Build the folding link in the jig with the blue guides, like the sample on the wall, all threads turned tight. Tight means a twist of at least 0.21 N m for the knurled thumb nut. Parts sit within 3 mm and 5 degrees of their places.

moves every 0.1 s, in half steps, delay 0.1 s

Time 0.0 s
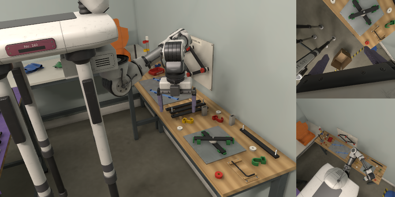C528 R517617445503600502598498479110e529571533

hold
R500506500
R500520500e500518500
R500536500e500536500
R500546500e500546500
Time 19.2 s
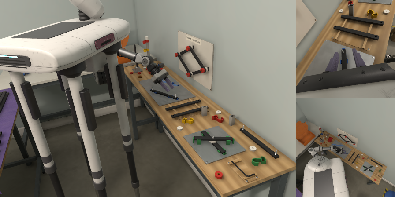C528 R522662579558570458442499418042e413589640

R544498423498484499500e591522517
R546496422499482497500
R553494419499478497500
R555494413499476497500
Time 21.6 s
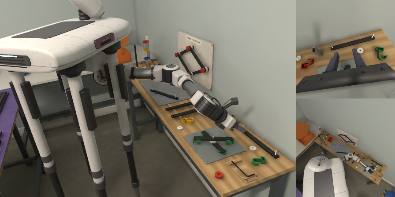C528 R590660463573564523530500405042e516619532

R529538454
R520528472499500497500
R511516487499500497500
R504506495
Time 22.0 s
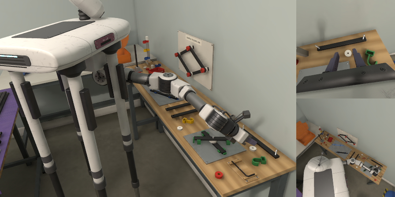C528 R595667454572564525533500406042e512622520

hold
hold
R511510505
R521522508
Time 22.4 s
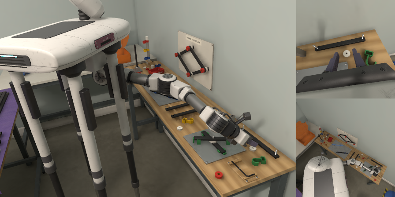C528 R595667454573564525533500406042e512622520

R524534509
R521538508
R513534506
R505524503
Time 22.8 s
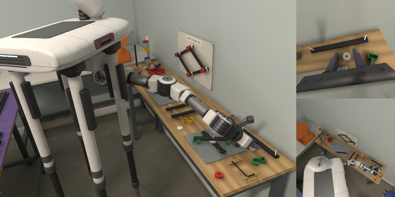C528 R600674456573564525533500406042e511625518

R502512501
hold
hold
R498500499499500502460
R500500500499500502460
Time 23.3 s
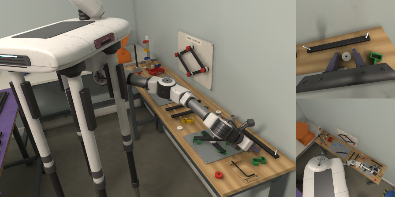C528 R600676456573564525533500406042e511626518

R500500500500500500460
R500500500500500500463
hold
hold
